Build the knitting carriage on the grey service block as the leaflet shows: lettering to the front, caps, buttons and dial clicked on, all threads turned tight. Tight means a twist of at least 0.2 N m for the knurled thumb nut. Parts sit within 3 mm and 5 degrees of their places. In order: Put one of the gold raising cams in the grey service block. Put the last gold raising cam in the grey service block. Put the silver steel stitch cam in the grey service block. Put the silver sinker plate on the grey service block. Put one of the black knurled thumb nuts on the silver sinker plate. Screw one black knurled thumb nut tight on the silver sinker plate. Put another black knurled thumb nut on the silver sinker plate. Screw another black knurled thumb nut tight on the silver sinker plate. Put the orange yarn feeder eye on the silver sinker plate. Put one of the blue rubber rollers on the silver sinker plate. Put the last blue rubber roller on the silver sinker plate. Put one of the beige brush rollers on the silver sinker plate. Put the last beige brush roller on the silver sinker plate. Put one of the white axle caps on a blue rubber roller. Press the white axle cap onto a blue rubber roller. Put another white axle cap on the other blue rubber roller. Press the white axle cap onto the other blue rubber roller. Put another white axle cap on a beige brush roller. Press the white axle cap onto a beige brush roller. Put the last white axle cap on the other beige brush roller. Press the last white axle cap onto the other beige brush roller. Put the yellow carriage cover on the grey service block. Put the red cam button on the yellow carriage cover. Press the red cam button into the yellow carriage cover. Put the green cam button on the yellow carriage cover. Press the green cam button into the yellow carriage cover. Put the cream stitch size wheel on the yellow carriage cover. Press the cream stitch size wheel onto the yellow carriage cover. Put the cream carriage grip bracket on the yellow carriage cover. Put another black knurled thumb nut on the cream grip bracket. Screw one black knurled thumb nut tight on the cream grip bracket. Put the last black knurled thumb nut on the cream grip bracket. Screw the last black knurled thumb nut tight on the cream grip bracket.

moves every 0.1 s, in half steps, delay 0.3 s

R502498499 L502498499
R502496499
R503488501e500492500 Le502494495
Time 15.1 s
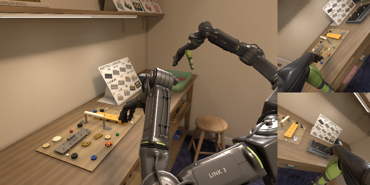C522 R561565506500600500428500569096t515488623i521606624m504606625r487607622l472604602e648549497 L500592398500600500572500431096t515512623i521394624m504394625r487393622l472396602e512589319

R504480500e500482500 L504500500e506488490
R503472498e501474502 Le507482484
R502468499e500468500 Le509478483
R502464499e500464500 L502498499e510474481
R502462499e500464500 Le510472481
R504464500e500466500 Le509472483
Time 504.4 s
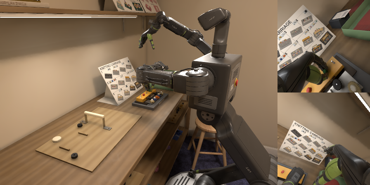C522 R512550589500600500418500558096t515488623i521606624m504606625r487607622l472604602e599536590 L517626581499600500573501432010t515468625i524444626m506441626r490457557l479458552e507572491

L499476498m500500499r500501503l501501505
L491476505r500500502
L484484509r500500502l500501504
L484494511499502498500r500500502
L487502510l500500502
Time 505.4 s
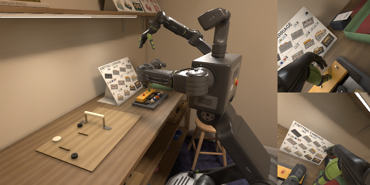C522 R512550589500600500418500558096t515488623i521606624m504606625r487607622l472604602e599536590 L514623584500600500572500431022t515472625i524435625m506434625r490460564l479461559e508571493

hold
hold
L497520495t501497500
L499520494t501496500
L500520496t501496500
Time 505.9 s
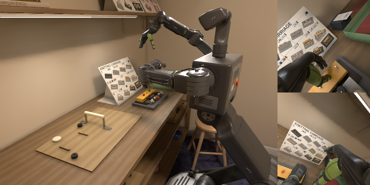C522 R512550589500600500418500558096t515488623i521606624m504606625r487607622l472604602e598536590 L514623584501600500572499431023t514473624i524435625m506434625r491460566l479461560e509572493

Lt501496500
hold
Lt502496501
hold
L498518497t502503501i500493500m500494500
L498512497t503515500i500484500m500484500
L498504497t503519500
L500494496t502520500
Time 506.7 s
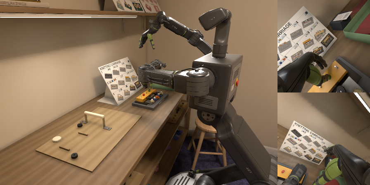C522 R512550589500600500418500558096t515488623i521606624m504606625r487607622l472604602e598536590 L514623584501600500572499431022t514472625i524435625m506434625r491460566l479461560e509572493

L502482495t501517500
L498454492t499502500
L491440484501498502500t498497500e488466491
L466456455500496500500e462472464
L439478424500494500500t499497500e438488434
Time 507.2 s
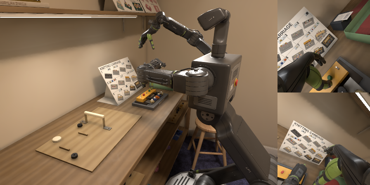C522 R511550589500600500418500558096t515488623i521606624m504606625r487607622l472604602e598536590 L513621584500600500573499431059t517493625i524419626m506419625r491460566l479461560e508571493

L423492408500494500500e430498415
L420498402500494500500e436500410
L422500401499494498500e444500408
L425498402499494498500
L423498403498494501500
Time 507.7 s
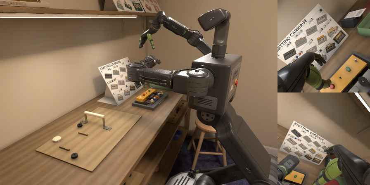C522 R511550589500600500418500558096t515488623i521606624m504606625r487607622l472604602e598536590 L500613568499600500575501434054t515488625i524419626m506419625r491460566l479461560e496566480

L424500405498494501500
L421500404500492500500e476498403
L422498406500492500500
L421498404500494500500
L424502405499494498500
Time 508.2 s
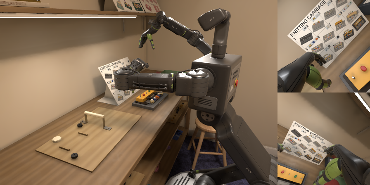C522 R512550589500600500418500558096t515488623i521606624m504606625r487607622l472604602e599536590 L478613542499600500579501439054t515488625i524419626m506419625r491460566l479461560e483566453

L423496403500492500500e501498412
L424496405498494501500e506494416
L423498408498494501500e511498425
Re496504500 L423498408500492500500e514502430
L422498406501492502500e516500434
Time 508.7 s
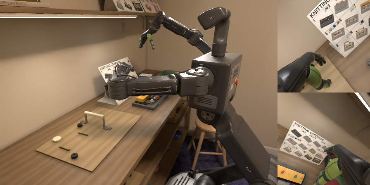C522 R511550589500600500418500558096t515488623i521606624m504606625r487607622l472604602e599535591 L456613516499600501583501444054t515488625i524419626m506419625r491460566l479461560e481566427

L424502405498494501500e516502443
L422494406498494501500
L424498405500494500500
L424498405501492502500
L425496407499492503500
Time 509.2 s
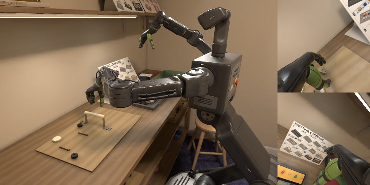C522 R511550589500600500418500558096t515488623i521606624m504606625r487607622l472604602e598536591 L435613491499600500586501449054t515488625i524419626m506419625r491460566l479461560e484566408

L426496408498494501500
L424498405500494500500e502496492
L422498406501492502500
L424498409499492503500
L434512418498494501500
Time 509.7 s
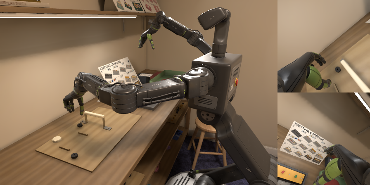C522 R511550589500600500418500558096t515488623i521606624m504606625r487607622l472604602e598536591 L413614465499600500589500454054t515488625i524419626m506419625r491460566l479461560e488567399

L446526432499496503500
L470542459
L489554481499498503500
L501560497
L503556501
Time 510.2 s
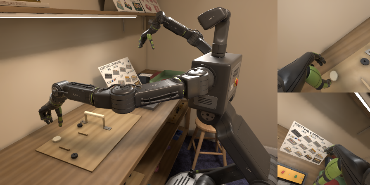C522 R511550589500600500418500558096t515488623i521606624m504606625r487607622l472604602e598536591 L395618444499600501591501459054t515488625i524419626m506419625r491460566l479461560e487568402

L503532501
hold
hold
L504496500
L505498502
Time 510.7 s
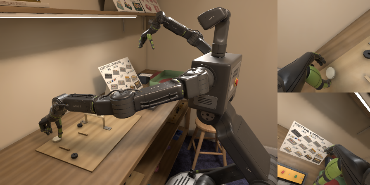C522 R511550589500600500418500558096t515488623i521606624m504606625r487607622l472604602e599536591 L394631443498600500592502460054t515488625i524419626m506419625r491460566l479461560e486574404

L509504504499500498500
L511510508501500497500
L509514509
L506516503
L504516500
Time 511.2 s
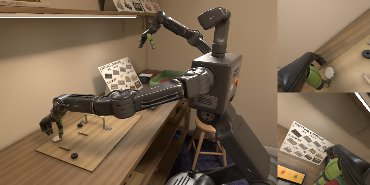C522 R511550589500600500418500558096t515488623i521606624m504606625r487607622l472604602e599536591 L395632443499600500592501460054t515488625i524419626m506419625r491460566l479461560e487574404

L503516501e496502509
L504514503
L503508501
hold
hold
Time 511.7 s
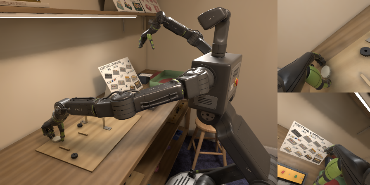C522 R511550589500600500418500558096t515488623i521606624m504606625r487607622l472604602e599536591 L395637444500600501592501460054t515488625i524419626m506419625r491460566l479461560e487576404

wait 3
L502496499
Lt500499499
L503496501500500500500
hold
hold
Lt500501501
hold
L504494503
hold
